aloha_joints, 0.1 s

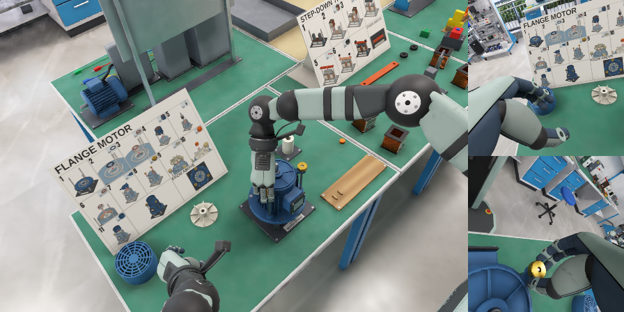R joints 112 2 35 56 0 -77 -115, 533 -21 186, 1 -1 -100, -67 74 -1, 20, tips 12 24 105, 20 58 106, 5 55 106, -8 34 55. L joints 126 65 59 128 54 24 3, 503 226 228, 22 -46 -86, -90 -43 0, 38, tips 13 -14 104, 20 -65 106, 5 -65 106, -8 -34 56. Torso joints 748. Base. Camera 179 297 902, 53 -35 -77, -64 -76 -10
[2.206, 1.133, 1.037, 2.238, 0.938, 0.413, 0.057, 0.48, 0.013, -0.014, 0.104, 0.020, -0.065, 0.106, 0.005, -0.065, 0.106, -0.008, -0.034, 0.056, 1.950, 0.040, 0.608, 0.980, 0.006, -1.342, -2.009, 0.25, 0.012, 0.024, 0.105, 0.020, 0.058, 0.106, 0.005, 0.055, 0.106, -0.008, 0.034, 0.055, 0.748, 0.000, 0.000, 0.000]

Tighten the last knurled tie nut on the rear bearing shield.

[2.208, 1.135, 1.038, 2.237, 0.940, 0.409, 0.056, 0.47, 0.013, -0.014, 0.104, 0.020, -0.065, 0.106, 0.005, -0.065, 0.106, -0.008, -0.034, 0.056, 2.026, 0.235, 0.762, 1.299, 0.210, -0.908, -1.770, 0.03, 0.015, 0.045, 0.097, 0.019, 0.045, 0.102, 0.005, 0.046, 0.101, -0.008, 0.034, 0.053, 0.747, 0.000, 0.000, 0.000]
